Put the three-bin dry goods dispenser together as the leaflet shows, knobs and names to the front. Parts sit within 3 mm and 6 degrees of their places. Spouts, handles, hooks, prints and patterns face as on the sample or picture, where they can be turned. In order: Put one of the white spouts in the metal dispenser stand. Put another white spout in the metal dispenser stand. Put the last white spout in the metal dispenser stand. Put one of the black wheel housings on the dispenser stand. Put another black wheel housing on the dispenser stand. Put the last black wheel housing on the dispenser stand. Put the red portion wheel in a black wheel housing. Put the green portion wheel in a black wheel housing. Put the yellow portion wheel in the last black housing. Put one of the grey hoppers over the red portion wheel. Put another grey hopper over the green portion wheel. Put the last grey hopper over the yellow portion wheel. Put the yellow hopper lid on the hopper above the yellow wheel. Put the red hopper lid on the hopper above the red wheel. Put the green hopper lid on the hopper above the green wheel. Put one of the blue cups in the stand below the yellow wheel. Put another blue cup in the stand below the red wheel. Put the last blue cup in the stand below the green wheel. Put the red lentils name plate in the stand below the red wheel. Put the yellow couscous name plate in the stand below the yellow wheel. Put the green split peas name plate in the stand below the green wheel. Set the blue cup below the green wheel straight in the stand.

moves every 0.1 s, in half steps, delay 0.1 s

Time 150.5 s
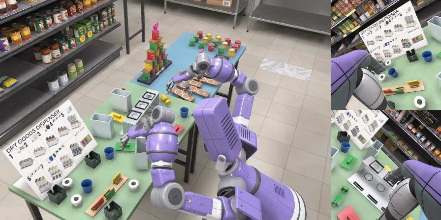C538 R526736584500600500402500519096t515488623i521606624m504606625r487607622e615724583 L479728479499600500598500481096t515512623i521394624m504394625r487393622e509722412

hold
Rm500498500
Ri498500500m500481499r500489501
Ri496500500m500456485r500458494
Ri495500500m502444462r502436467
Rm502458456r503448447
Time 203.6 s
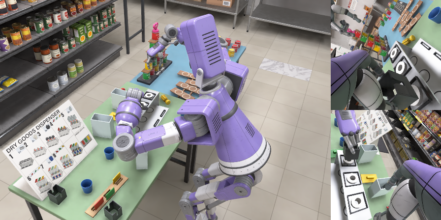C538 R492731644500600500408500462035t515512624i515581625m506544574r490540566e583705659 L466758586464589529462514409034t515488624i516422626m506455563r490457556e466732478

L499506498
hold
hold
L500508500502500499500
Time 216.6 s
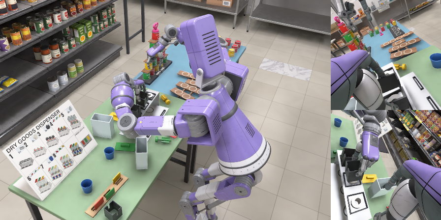C538 R492731644500600500408500462035t515512624i515581625m506544574r490540566e583705659 L475760609520598507462514409035t515490624i516424625m507455563r490457556e467733515

L499516503
L500510500e498498497
L501506497
L501506494497500499500
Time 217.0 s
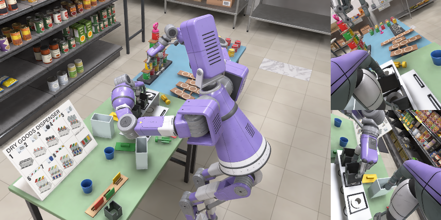C538 R492731644500600500408500462035t515512624i515581625m506544574r490540566e583705659 L475762609519598507463514408035t515490624i516424625m507455563r490457556e467734514

L500510500492500498500
L496512509485502495500
L494514518478502490500
L493514519472502489500
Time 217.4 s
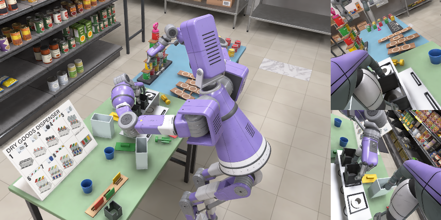C538 R492730644500600500408500462035t515512624i515581625m506544574r490540566e583705659 L475765610523597497462506408035t515489624i516424625m507455563r490457556e468732520

L496508512481500493500
hold
hold
hold
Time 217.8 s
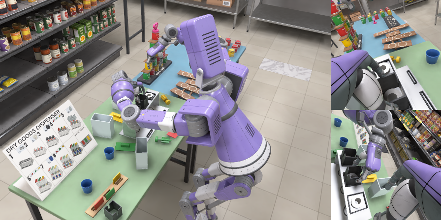C538 R492730644500600500408500462035t515512624i515581625m506544574r490540566e583705659 L474766612527596489463500407035t515489624i516424625m507455563r490457556e470730526

hold
L501502502t501493500i500508499
Lt500501500i500501500
L502502499i500499500
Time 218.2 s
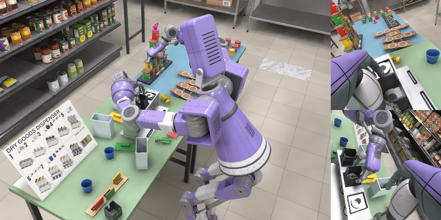C538 R492731644500600500408500462035t515512624i515581625m506544574r490540566e583705659 L474766612527596489463500407037t515491624i515423625m507455563r490457556e470730526

L500500500t500501500i501498500
L500490500t500501500i500498500
L500476500t500502500i500497500
L499456498500498500500t500507500i500490500m500501504r500501504
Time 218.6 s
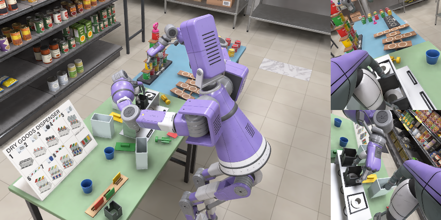C538 R492731644500600500408500462035t515512624i515581625m506544574r490540566e583705659 L474764612527596489463500407039t515492624i516421625m507455563r490457556e470729526

L498440497500494500500t500511500i500485500m500501506r500502506
L493440488500492500500t500508500m500500507r500502508
L485446472500490500500t500503500m500500506
L470454443500486500500i499498500m500500505r500500504e474480436
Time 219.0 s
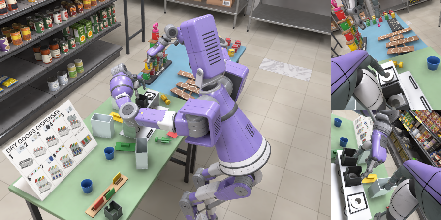C538 R492731644500600500408500462035t515512624i515581625m506544574r490540566e583705659 L473751609527596491468500405056t515502624i516406625m507456570r490460563e467724522

L456460417500482500500m500501504
L444464398499480498500r500500502
L442470390499480498500
L439472387500480500500e491490390
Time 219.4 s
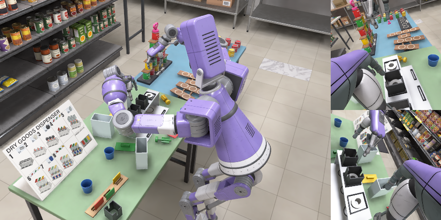C538 R492731644500600499408500462035t515512624i515581625m506544574r490540566e583705659 L462743588528596495482500402055t515501624i515406625m506457574r490460566e462722501

L442470388500482500500
L442470388499482498500
L439472387499480498500
L440472389500482500500
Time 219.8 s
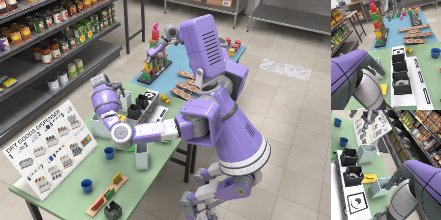C538 R492730644500600499408500462035t515512624i515581625m506544574r490540566e583705659 L447736560529596500499501400055t515501624i515406625m506457574r490460566e464720479

L445474395498482501500e519482427
L451476406497484499500e519480439
L460480424499488498500e514486458
L472486447500492500500
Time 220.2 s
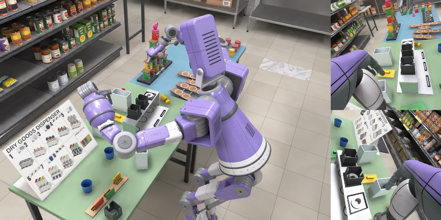C538 R492731644500600500408500462035t515512624i515581625m506544574r490540566e583705659 L438732542529596503510500400055t515501624i515406625m506457574r490460566e467716465

L483492468500494500500
L492496486
hold
hold
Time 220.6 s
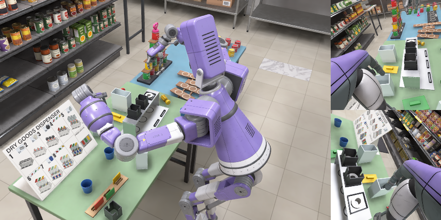C538 R492731644500600500408500462035t515512624i515581625m506544574r490540566e583705659 L436730538529596504512500401055t515501624i515406625m506457574r490460566e468716463

hold
B500501503
B499503511
B497506523
B496509536
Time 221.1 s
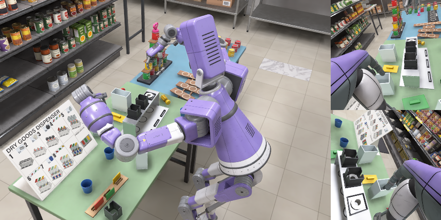C538 R490731641500600499409500459035t515512624i515581625m506544574r490540566e579705658 L436730534529596504515500401055t515501624i515406625m506457574r490460566e471716458

B495512547
B494515556
B493517565
B493518570
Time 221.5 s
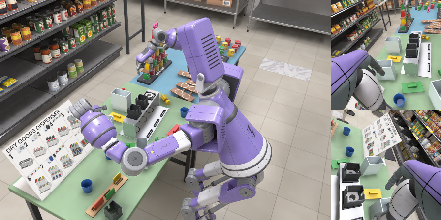C538 R473731620500600499416500446035t515512624i515581625m506544574r490540566e557705649 L436730506528596509530500404055t515501624i515406625m506457574r490460566e484716434

B492518572
B491519576
B492518574
B492518572
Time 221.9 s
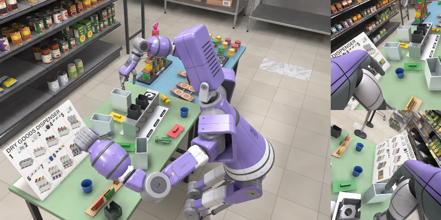C538 R455731585500600500430500428035t515512624i515581625m506544574r490540566e530705632 L445730465525596515551500414055t515501624i515406625m506457574r490460566e508716406

B493517567
B494516562
B495514553
B495511543
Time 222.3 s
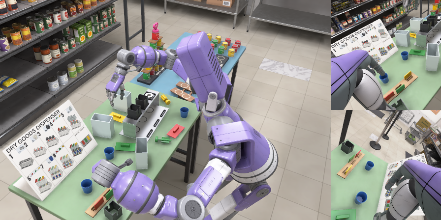C538 R446730550500600500446500416035t515512624i515581625m506544574r490540566e511705613 L461731431521596520567501426055t515501624i515406625m506457574r490460566e532716387

B496508533
B498505521
B499502509
hold
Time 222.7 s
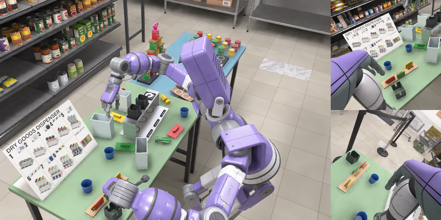C538 R445730535500600500454500411035t515512624i515581625m506544574r490540566e505705605 L470731418520596522573501432055t515501624i515406625m506457574r490460566e542716382

hold
hold
hold
R501506490t500498500i499502500
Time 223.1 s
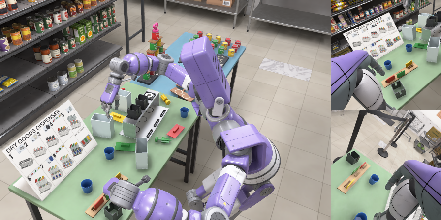C538 R445730536500600500454500411035t515512624i515581625m506544574r490540566e505705606 L469730418520596522573500432055t515501624i515406625m506457574r490460566e542716382

R501512478500502500500t500493500i499508500
R502522461t500487500i500513500
R504534441500504500500
R504546420500506500500
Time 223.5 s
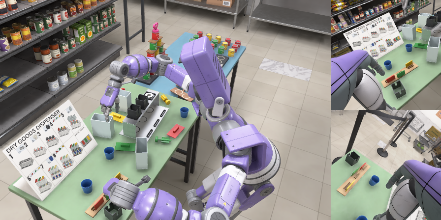C538 R445734529500600500453500412049t515504624i515591625m506544574r490540566e502707603 L470730418520596521573500432055t515501624i515406625m506457574r490460566e542716382

R506552407500506500500
R507556397500506500500e455508450
R507560397500506500500e454510444
R507560394499506503500e454518437
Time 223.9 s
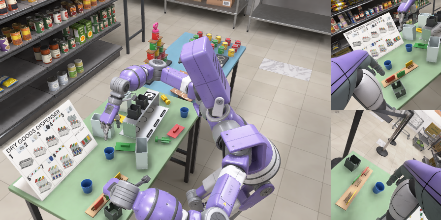C538 R447748506501600500448501415055t515499624i515594625m506544574r490540566e492709592 L469731418520596521573500432055t515501624i515406625m506457574r490460566e542716382

R507560394499506503500e455520427
R506556395498506501500e459520422
R506560395500508500500e462526415
R506562395500508500500e467528412
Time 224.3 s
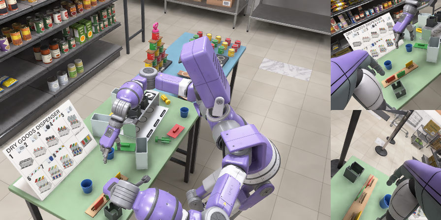C538 R448759485501600500445500417055t515499624i515594625m506544574r490540566e483714574 L470730418520596521573500432055t515501624i515406625m506457574r490460566e542716382

R506560395498506501500
R505558398498506501500
R505558398501508502500
R503552414501506502500
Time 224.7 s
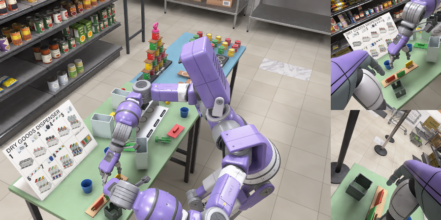C538 R450773462501600500440501420055t515499624i515594625m506544574r490540566e478721553 L469730418520596521573500432055t515501624i515406625m506457574r490460566e542716382

R504546427498504501500e501524426
R502538450498504501500e503518448
R499532472499504503500e504516469
R500528488
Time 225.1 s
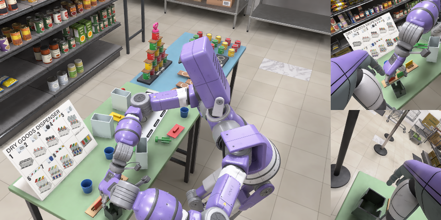C538 R451783447500600500437500422055t515499624i515594625m506544574r490540566e479726540 L470731418520596521573500432055t515501624i515406625m506457574r490460566e542716382

R499522498
R500514500
hold
hold
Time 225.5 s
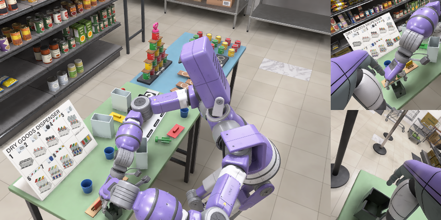C538 R451786447500600500437500422055t515499624i515594625m506544574r490540566e480728540 L469730418520596522573500432055t515501624i515406625m506457574r490460566e542716382

hold
hold
hold
R498500501
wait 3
R500510500t500506500i500494500
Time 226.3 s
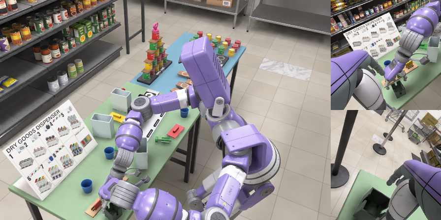C538 R451786447500600500437500422055t515499624i515594625m506544574r490540566e480728540 L470730418520596522573500432055t515501624i515406625m506457574r490460566e542716382

R500520500
R502530499t501506500
R500534500t500505500i500494500
R500530500500502500500t500506500i500494500
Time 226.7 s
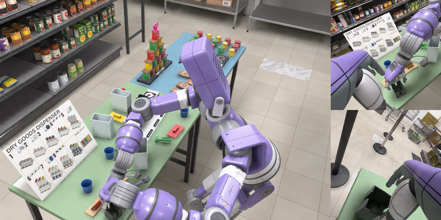C538 R451792447500600500437500422045t515506624i515587625m506544574r490540566e481731539 L470730418520596522573500432055t515501624i515406625m506457574r490460566e542716382

R501522502t500505500i500494500
R500512500t500505500i500495500
Rt500504500i500495500
Rt500504500i500495500
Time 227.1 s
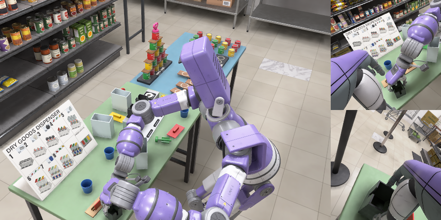C538 R451795447500600500437500423036t515511624i515581625m506544574r490540566e481733539 L470730418520596521573500432055t515501624i515406625m506457574r490460566e542716382

Rt500501500i500498500
Rt501507500i501493500m500500498r500500499
Rt501512499i501488499m500500497r500500497
Rt501515499i501486498m500500497
Rt501516498i501485498m500500497r500500497
Rm500500497r500500497
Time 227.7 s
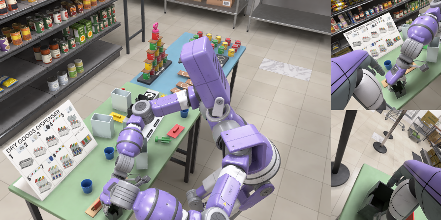C538 R451795447500600500437500423034t515513624i515578625m506544571r490540563e481733539 L470730418520596522573500432055t515501624i515406625m506457574r490460566e542716382

R500490500500498500500i501485498m500500497
R500478500m500500497r500500497
R500460500500494500500
R502446503501488502500m500500497r500501497e491464515
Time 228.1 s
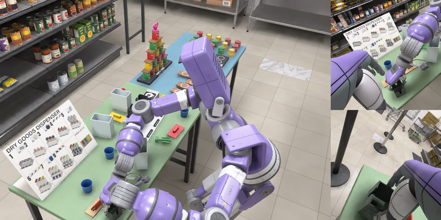C538 R451792447500600500438500422033t515513624i515579625m506544568r490540560e480731540 L469730418520596522573500432055t515501624i515406625m506457574r490460566e542716382

R508438516499482503500e488456531
R516438533498476504500t500515498m500500497r500501498
R528436556499470506500
R538430577499466506500m500501498r500501498
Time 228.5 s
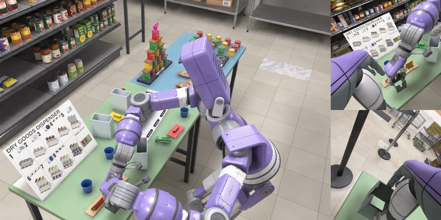C538 R453778452497600499451497413033t515513624i515579625m506544565r490541557e478722551 L469730418520596522573500432055t515501624i515406625m506457574r490460566e542716382

R544432590497464507500
R547434595497464507500
R549432599497462507500
R550434596498462504500
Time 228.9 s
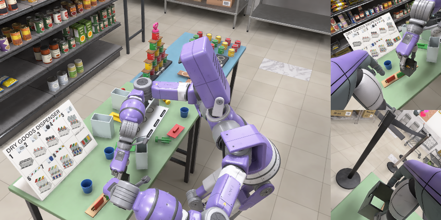C538 R464761475491599494480492402034t515513624i515579625m506545563r490542556e483715575 L469730418520596522573500432055t515501624i515406625m506457574r490460566e542716382

R548434597497462502500e548470597
R547436595495464503500
R548434597495464503500
R546436596495464503500
